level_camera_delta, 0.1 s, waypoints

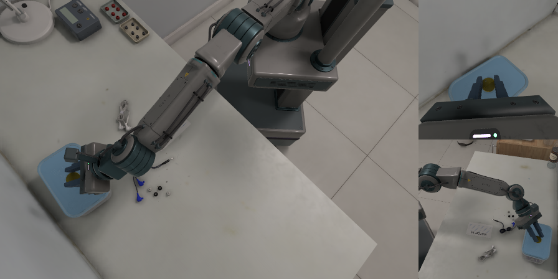R -275 702 135, -77 63 -9, -12 -1 99, 26. Camera 799, 9 94 33, 100 -9 0

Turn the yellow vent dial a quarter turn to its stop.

R500506500499484499491
